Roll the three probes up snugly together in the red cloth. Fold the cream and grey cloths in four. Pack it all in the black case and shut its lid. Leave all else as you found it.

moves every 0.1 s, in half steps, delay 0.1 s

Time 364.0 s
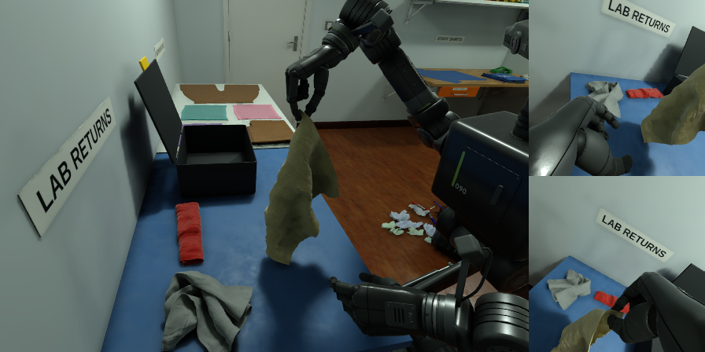C532 R521545386498598482402495482000t516541623i516555624m506545563r490543556l478542551e583516468 L544603332485557581598500519028t515483624i515423625m506457574r490460566l478461559e643571256

hold
hold
hold
hold
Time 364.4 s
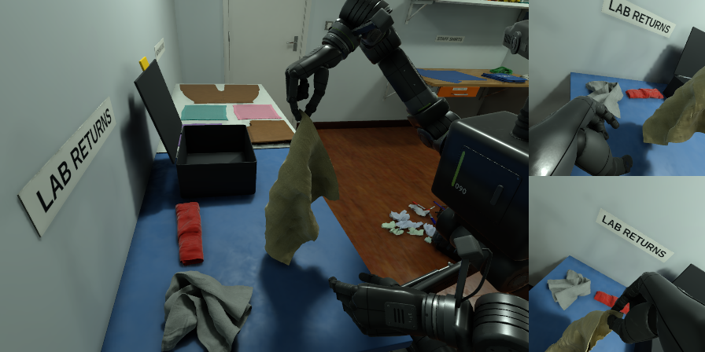C532 R521545386498598482402495482000t516541623i516555624m506545563r490543556l478542551e583516468 L544603331485557581598500519028t515483624i515423625m506457574r490460566l478461559e643571256

hold
hold
hold
hold
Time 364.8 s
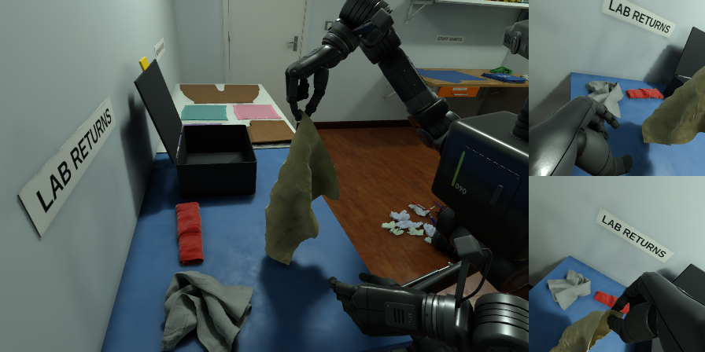C532 R521545386498598482402495482000t516541623i516555624m506545563r490543556l478542551e583516468 L544603331485557581598500519028t515483624i515423625m506457574r490460566l478461559e643571256

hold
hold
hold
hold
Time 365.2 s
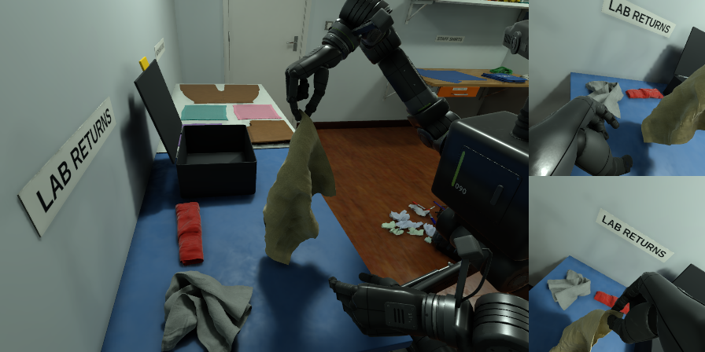C532 R521545386498598482402495482000t516541623i516555624m506545563r490543556l478542551e583516468 L544603331485557581598500519028t515483624i515423625m506457574r490460566l478461559e643571256

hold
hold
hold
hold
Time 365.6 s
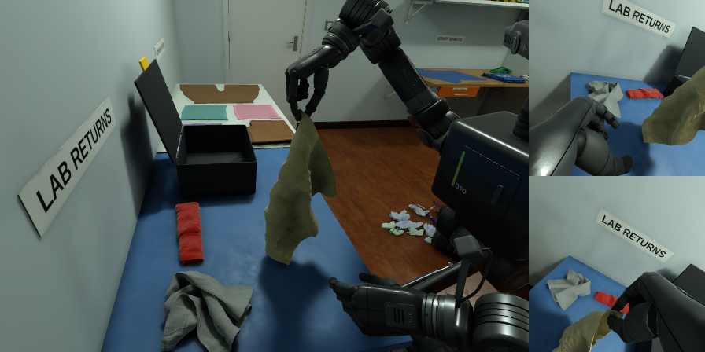C532 R521545386498598482402495482000t516541623i516555624m506545563r490543556l478542551e583516468 L544603331485557581598500519028t515483624i515423625m506457574r490460566l478461559e643571256

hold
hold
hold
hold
